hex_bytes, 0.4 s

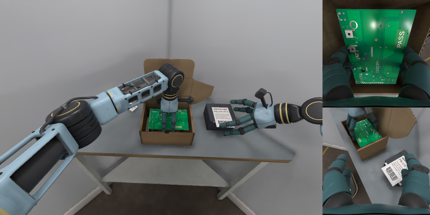R 249 419 344, -67 61 42, 54 0 84, 112, tips 19 -66 131, 19 66 131, -19 66 131, -19 -66 131. L 30 511 410, 0 100 0, -4 0 -100, 107, tips 19 61 132, 19 -63 132, -19 -62 132, -19 61 132. Base. Head 3 47. Camera 601, 0 73 68, 100 0 0

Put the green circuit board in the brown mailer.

80080080080080080000080080080080080080080080080080080080080580692C8008008002BC80082F8038007B680E8007B680E80084780D800800800800800
